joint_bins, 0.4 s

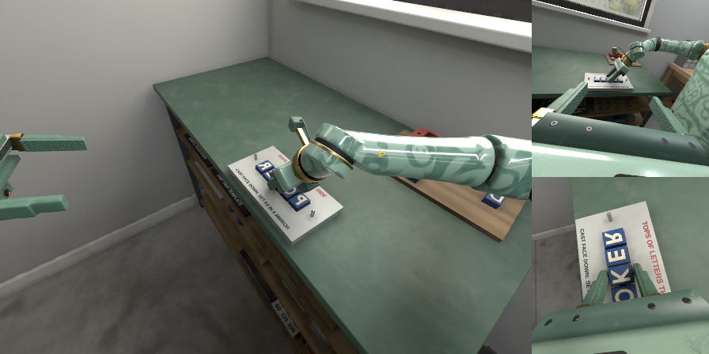R joints 91 32 -92 110 -147 73 31, 545 -40 36, 48 33 -82, 57 -82 0, 46. L joints 1 60 28 122 -71 79 -75, 399 274 214, 29 -93 -21, -95 -30 -2, 110. Torso joints 277. Base. Camera 172 -1 433, 70 0 -72, -1 -100 0

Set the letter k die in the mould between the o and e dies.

136 131 129 132 135 132 126 107 128 128 129 128 128 128 128 255 128 128 128 128
